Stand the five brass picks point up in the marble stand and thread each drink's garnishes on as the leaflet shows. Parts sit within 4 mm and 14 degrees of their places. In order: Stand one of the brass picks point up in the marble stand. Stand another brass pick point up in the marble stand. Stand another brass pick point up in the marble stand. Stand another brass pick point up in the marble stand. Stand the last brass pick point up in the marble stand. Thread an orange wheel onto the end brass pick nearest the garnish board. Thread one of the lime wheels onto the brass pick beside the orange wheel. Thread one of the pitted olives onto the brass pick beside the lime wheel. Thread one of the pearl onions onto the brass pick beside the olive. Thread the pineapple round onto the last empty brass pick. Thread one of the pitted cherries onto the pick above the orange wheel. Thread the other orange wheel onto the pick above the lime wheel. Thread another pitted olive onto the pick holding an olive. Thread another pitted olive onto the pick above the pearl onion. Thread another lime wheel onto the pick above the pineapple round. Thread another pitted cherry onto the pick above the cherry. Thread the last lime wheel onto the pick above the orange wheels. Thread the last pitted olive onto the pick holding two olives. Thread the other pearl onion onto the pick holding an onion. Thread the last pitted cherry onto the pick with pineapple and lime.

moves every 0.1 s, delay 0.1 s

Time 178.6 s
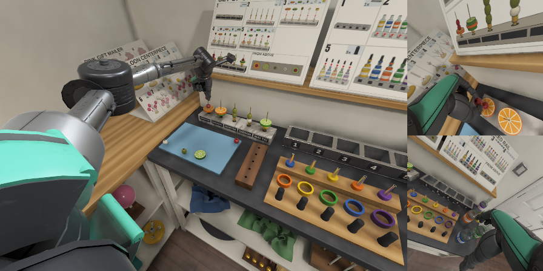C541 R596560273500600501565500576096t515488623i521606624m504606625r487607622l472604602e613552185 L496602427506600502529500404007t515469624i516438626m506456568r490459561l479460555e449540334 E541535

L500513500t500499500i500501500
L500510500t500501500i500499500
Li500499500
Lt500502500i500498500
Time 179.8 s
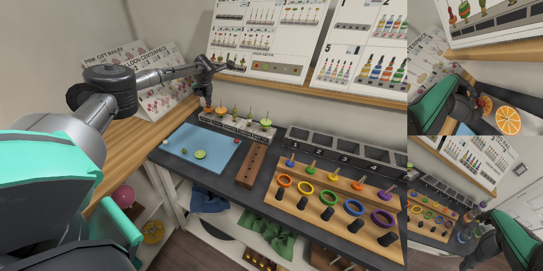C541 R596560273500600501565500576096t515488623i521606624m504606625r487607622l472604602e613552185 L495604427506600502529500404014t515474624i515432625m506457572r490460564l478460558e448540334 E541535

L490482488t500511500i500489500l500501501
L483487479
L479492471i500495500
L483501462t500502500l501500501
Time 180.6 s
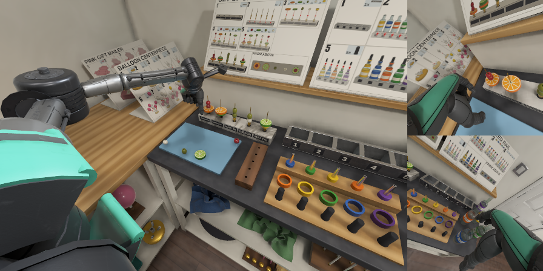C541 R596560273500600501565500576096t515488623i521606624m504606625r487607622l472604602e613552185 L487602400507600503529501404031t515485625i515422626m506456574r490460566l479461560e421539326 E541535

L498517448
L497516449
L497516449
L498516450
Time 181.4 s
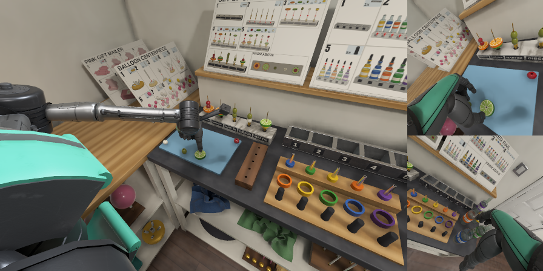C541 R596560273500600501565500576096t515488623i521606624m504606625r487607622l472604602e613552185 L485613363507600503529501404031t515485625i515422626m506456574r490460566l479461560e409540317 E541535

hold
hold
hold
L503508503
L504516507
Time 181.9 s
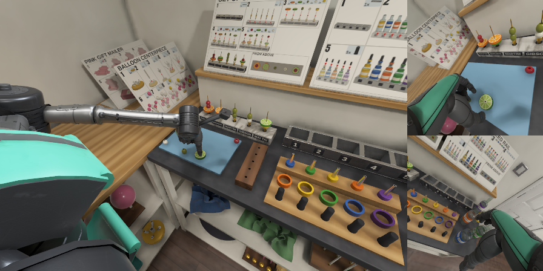C541 R596560273500600501565500576096t515488623i521606624m504606625r487607622l472604602e613552185 L485614362507600502529500404031t515485625i515422626m506456574r490460566l479461560e410541317 E541535

L504521507
L502519504e509501507
L501516501
L500510501t500496500i500503500
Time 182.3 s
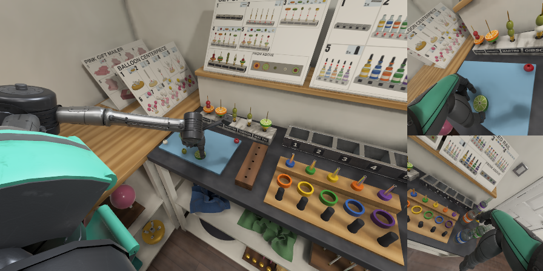C541 R596560273500600501565500576096t515488623i521606624m504606625r487607622l472604602e613552185 L486622364507600502529500404031t515485625i515422626m506456574r490460566l479461560e413542320 E541535

L499508499t500494500i500505500
L499504500i500505500
L500502500t500495500i500506500
Lt500497499i500503499
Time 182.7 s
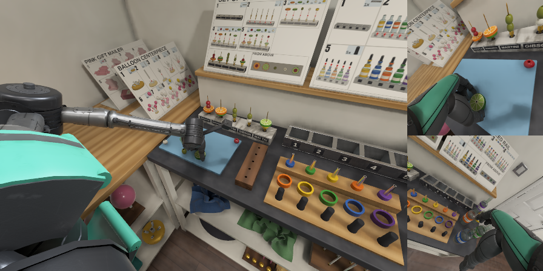C541 R596560273500600501565500576096t515488623i521606624m504606625r487607622l472604602e613552185 L486624365507600502529500404025t515481625i515426626m506456574r490460566l479461560e414542321 E541535

Lt501496499i501505499m500500498r500500498l500500498
Lt501495499i501506499m500500497r500500497
Lm500500497l500500497
Lm500500497r500500497
L500499500
L500490500m500500498r499499498l500499498
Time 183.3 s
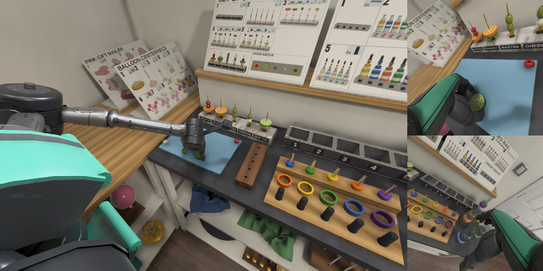C541 R596560273500600501565500576096t515488623i521606624m504606625r487607622l472604602e613552185 L486625364507600502529500404024t515480624i515427625m506456570r491460562l479460556e414542321 E541535

L500479501
L503469507
L507465516
L512466529
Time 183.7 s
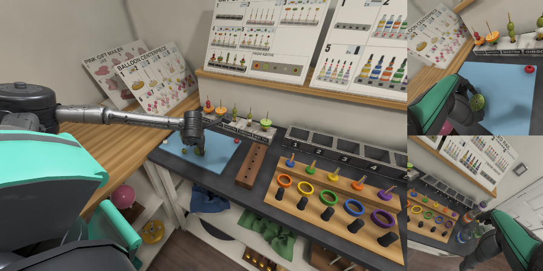C541 R596560273500600501565500576096t515488623i521606624m504606625r487607622l472604602e613552185 L487615366507600502529500404024t515480624i515427625m507456568r490459561l478459555e413540320 E541535

L516469538
L518471544
L519471545e526491516
L520472545
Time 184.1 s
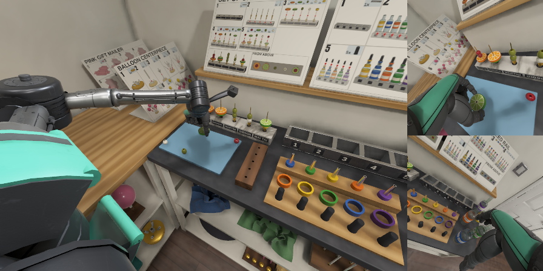C541 R596560273500600501565500576096t515488623i521606624m504606625r487607622l472604602e613552185 L494603382507600502529500404024t515480624i515427625m507456568r490459561l478459555e421538325 E541535

L520473546
L520480547
L520486546
L517493537
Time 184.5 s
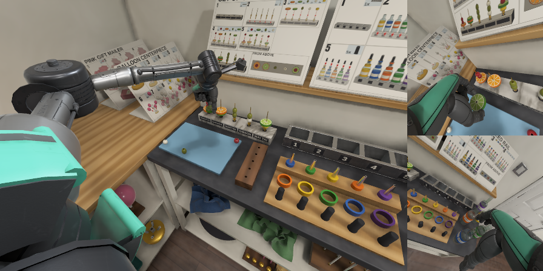C541 R596559273500600501565500576096t515488623i521606624m504606625r487607622l472604602e613552185 L502593402507600501529499404024t515480624i515427625m507456568r490459561l478459555e435536332 E541535

L513497526
L506499513
L501500504
hold
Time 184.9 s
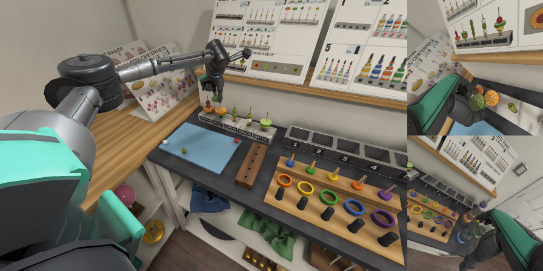C541 R596559273500600501565500576096t515488623i521606624m504606625r487607622l472604602e613552185 L506592411506600502529500404024t515480624i515427625m507456568r490459561l478459555e442536333 E541535

L499500500
L501500501
L505500507
L509501513e518498503
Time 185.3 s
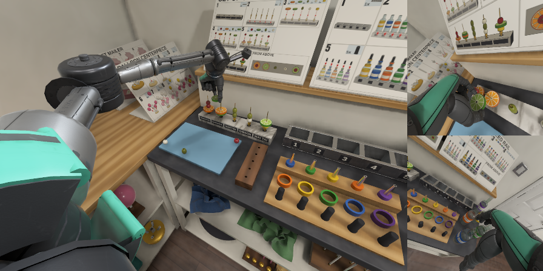C541 R596559273500600501565500576096t515488623i521606624m504606625r487607622l472604602e613552185 L506592411507600502529500404024t515480624i515427625m507456568r490459561l478459555e444536333 E541535

L509502515
L507502512
L504503507
L502503503
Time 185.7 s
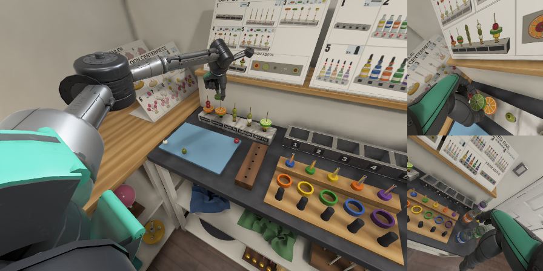C541 R596560273500600501565500576096t515488623i521606624m504606625r487607622l472604602e613552185 L510593417506600502529500404024t515480624i515427625m507456568r490459561l478459555e450536334 E541535

L500504501
L500506500
L500508500
L500510500
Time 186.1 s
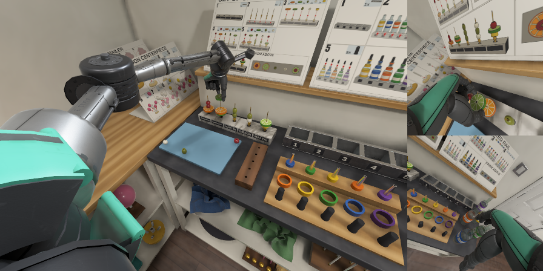C541 R596560273500600501565500576096t515488623i521606624m504606625r487607622l472604602e613552185 L510596417507600502529500404024t515480624i515427625m507456568r490459561l478459555e451537335 E541535

L500515500
L500520500
L500523500
L500522500t500496500i500503500
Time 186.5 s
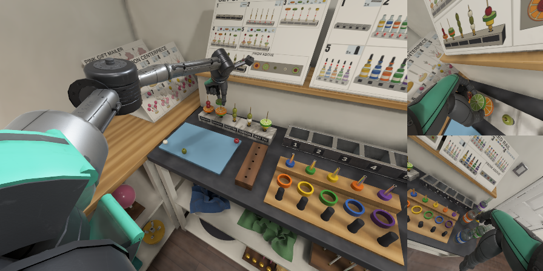C541 R596560273500600501565500576096t515488623i521606624m504606625r487607622l472604602e613552185 L510603417507600502529500404024t515480624i515427625m507456568r490459561l478459555e452540335 E541535

L500517499t500499500i500501500
L500511500t500501500i500499500
L500505500t500502500i500499500
Lt500502500i500498500
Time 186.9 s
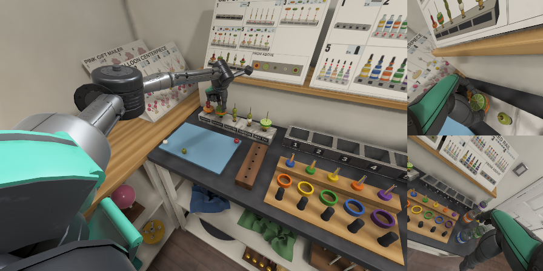C541 R596560273500600501565500576096t515488623i521606624m504606625r487607622l472604602e613552185 L510609417507600502529500404025t515481624i515426626m507456568r490459561l478459555e453543334 E541535

Lt500503500i500498500
Lt500503500i500497500
Li500497500m500500503r500500502l500500502
L500498499m500500504
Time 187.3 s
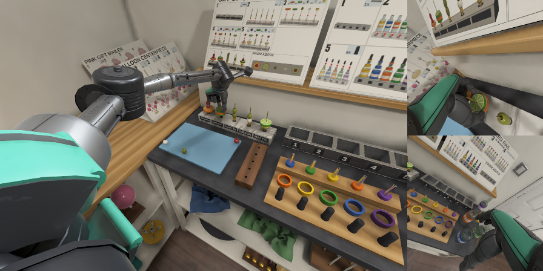C541 R596560273500600501565500576096t515488623i521606624m504606625r487607622l472604602e613552185 L510609417507600502529500404030t515485624i515423626m507456569r490459561l478459555e453543334 E541535

L499490499m500500504r500500503
L498482498t500496500i500503500m500500503r500501504l501501503
L493480493t500490500i500509500e485488499
L486484485t500494500i500507500r500500502
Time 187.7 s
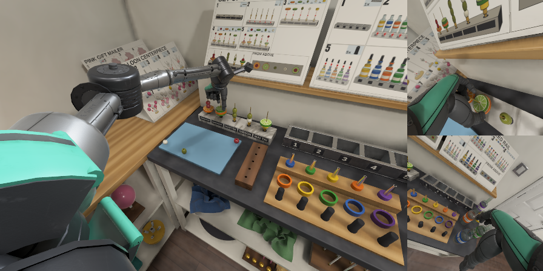C541 R596560273500600501565500576096t515488623i521606624m504606625r487607622l472604602e613552185 L509604416507600502529500404026t515481625i515425626m507456574r490460566l479460559e450540334 E541535

L476489475t500495499i500505499m500500499r500499499l500500499
L469495466t500499500i500502500m500500501r500499500l500501500
L466502460t500497500i500505500
L466509457t500497500i500504500r500500501
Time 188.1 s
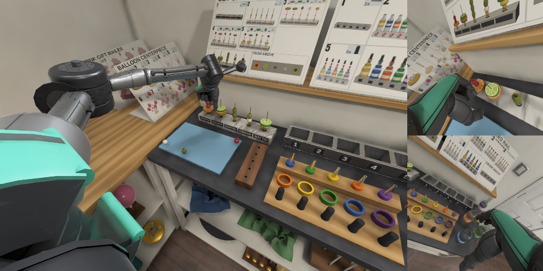C541 R596559273500600501565500576096t515488623i521606624m504606625r487607622l472604602e613552185 L498601403507600503529501404018t515477624i515431625m507457574r490459566l478461559e432538330 E541535

L466514456t500496500
L466515457t500497499i500503499m500500499r500500499l500499500
L465515457t500499500i500501500m499500500r500501500
L465514457t500499500i500502500
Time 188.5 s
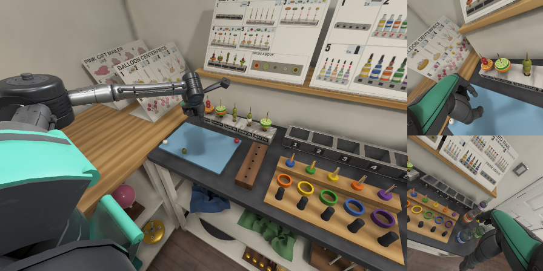C541 R596559273500600501565500576096t515488623i521606624m504606625r487607622l472604602e613552185 L484606386507600503529501404012t515473624i515435625m506457574r490460566l478461559e414539320 E541535

L466515457t500498500i500502500m500500498r500500498l501500498
L469514459t500499500i499500500m500499500r500499500l501500500
L475511468t500497500i500502500m501500500
L483507478t500501500i500499500m500500501r500500501
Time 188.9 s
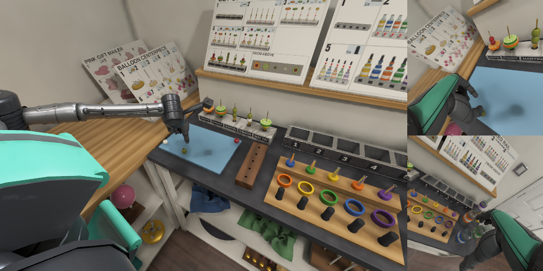C541 R596559273500600501565500576096t515488623i521606624m504606625r487607622l472604602e613552185 L471611370507600503529501404011t515471624i515435625m506456573r490460566l479461559e401539309 E541535

L491504489m500500501
hold
L500500500
hold
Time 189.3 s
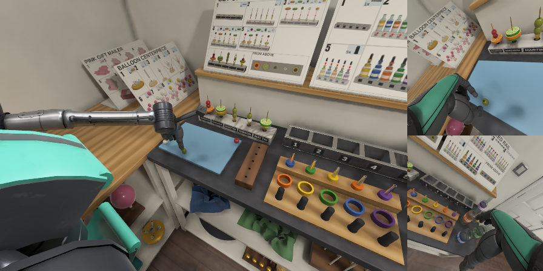C541 R596559273500600501565500576096t515488623i521606624m504606625r487607622l472604602e613552185 L469612367507600502529500404012t515473624i515435625m506456574r490460566l479461559e399538306 E541535

L500500501
L501507503
L503515505
L503520504
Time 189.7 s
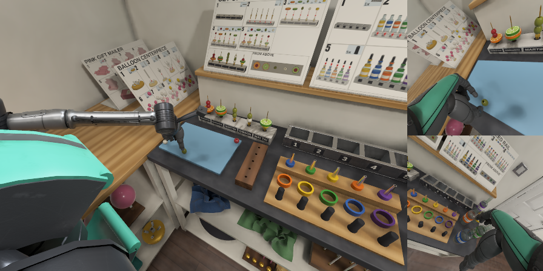C541 R596559273500600501565500576096t515488623i521606624m504606625r487607622l472604602e613552185 L470615368507600502529500404012t515473624i515435625m506456574r490460566l479461559e400539308 E541535

L502520503
L501516501
L500511500t500498500i500501500
L499507499t500496500i500503500
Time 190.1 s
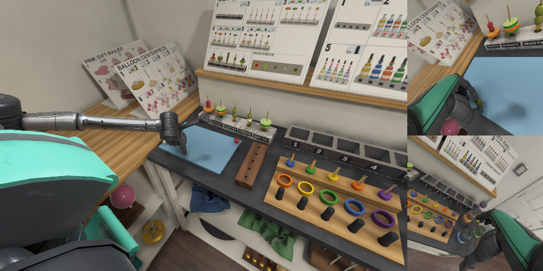C541 R596559273500600501565500576096t515488623i521606624m504606625r487607622l472604602e613552185 L470622368507600502529500404012t515472624i516435625m506456574r490460566l479461559e403540310 E541535

L500504500
Lt500497500i500503500
Lt500497500i500504500
Lt500497500
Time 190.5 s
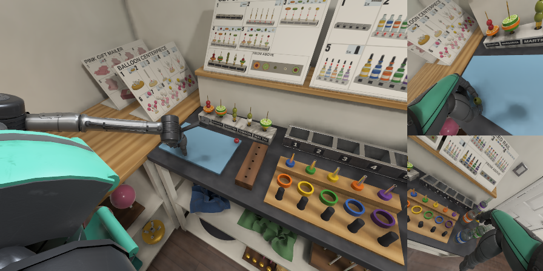C541 R596559273500600501565500576096t515488623i521606624m504606625r487607622l472604602e613552185 L470623368507600502529500404007t515469624i516438625m506456574r490460566l479461559e403540311 E541535

Lt500498499i500502499m500500499
Lt500497499i500502499m500500497r500500497l500500498
Lt500495499i501504499
L500498500m500500497r500500497l500500497
L500490500m500500497r500499498
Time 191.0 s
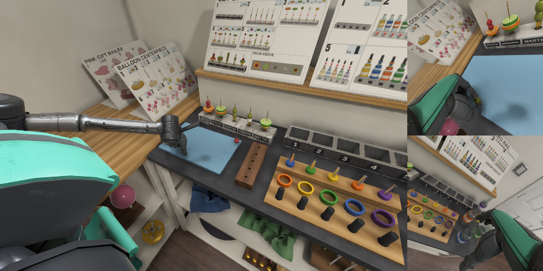C541 R596559273500600501565500576096t515488623i521606624m504606625r487607622l472604602e613552185 L470623368507600502529500404006t516468624i516438625m506456572r490460563l479460557e403540311 E541535

L501480501i500505499m500500497r500499498
L506471504
L514468509
L526470516
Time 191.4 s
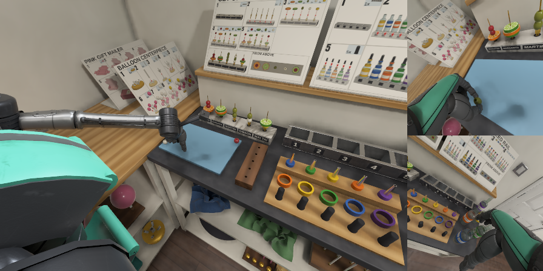C541 R596559273500600501565500576096t515488623i521606624m504606625r487607622l472604602e613552185 L472615370507600502529500404005t515468624i515439625m507456569r490459561l479460556e402539310 E541535

L536473523
L541475527e534497531
L542476528
L542474528
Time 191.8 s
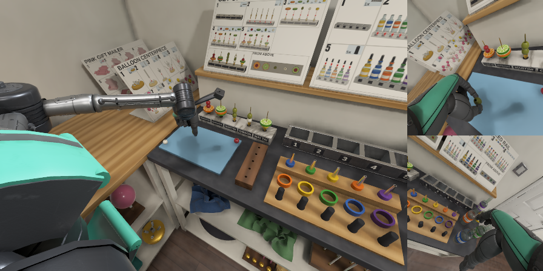C541 R596560273500600501565500576096t515488623i521606624m504606625r487607622l472604602e613552185 L486604379507600502529500404005t515468624i515439625m507456569r490459561l479460556e415538321 E541535

L542477526
L543478528
L544481530
L543486531e549494516
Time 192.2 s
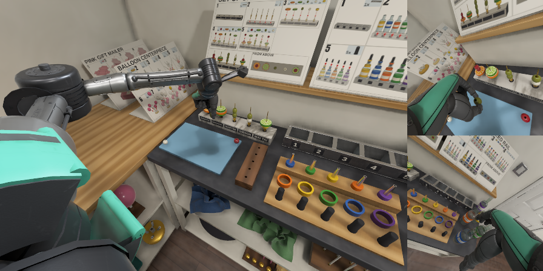C541 R596560273500600501565500576096t515488623i521606624m504606625r487607622l472604602e613552185 L504595391507600502529500404005t515468624i515439625m507456569r490459561l479460556e433536331 E541535

L540491530e549494512
L532495525
L523497518
L510500509
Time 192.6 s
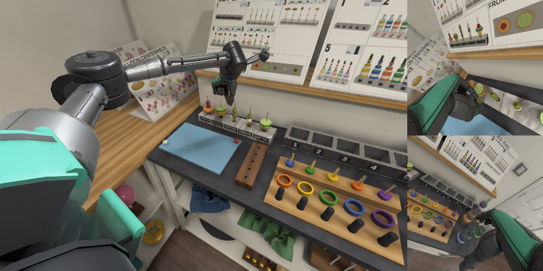C541 R596560273500600501565500576096t515488623i521606624m504606625r487607622l472604602e613552185 L519592402506600501529499404005t515468624i515439625m507456569r490459561l479461556e450535334 E541535

L503500503
hold
hold
L503501505
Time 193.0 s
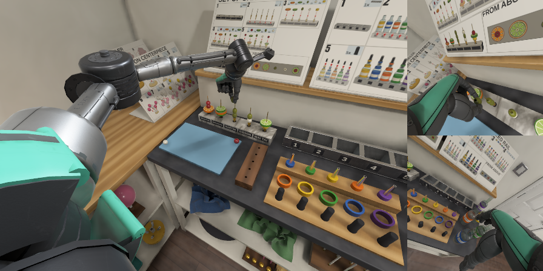C541 R596560273500600501565500576096t515488623i521606624m504606625r487607622l472604602e613552185 L521592404507600502529500404005t515468624i515439625m507456569r490459561l479461556e452535335 E541535

L506502510
L506504510
L503504506
L501504502
